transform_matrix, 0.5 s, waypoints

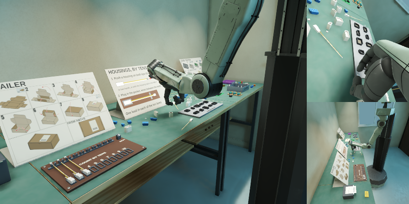R 222 -476 828, -1 0 -100, -95 -30 1, 5, tips 22 39 129, 24 73 131, 8 53 90, -13 48 80. Base. Camera 427 632 1157, -7 -96 -26, -100 8 -2
matrix: 0.302 -0.953 -0.010 0.222 -0.953 -0.302 -0.003 -0.476 0.000 0.011 -1.000 0.828; gripper: 0.005; thumb: 0.022 0.039 0.129; index: 0.024 0.073 0.131; middle: 0.008 0.053 0.090; ring: -0.013 0.048 0.080
base: 0.000 0.000 0.000

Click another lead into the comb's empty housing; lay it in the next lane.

matrix: 0.030 -0.999 -0.017 0.188 -1.000 -0.029 -0.004 -0.520 0.004 0.017 -1.000 0.806; thumb: 0.022 0.040 0.129; index: 0.024 0.072 0.131; middle: 0.008 0.053 0.089
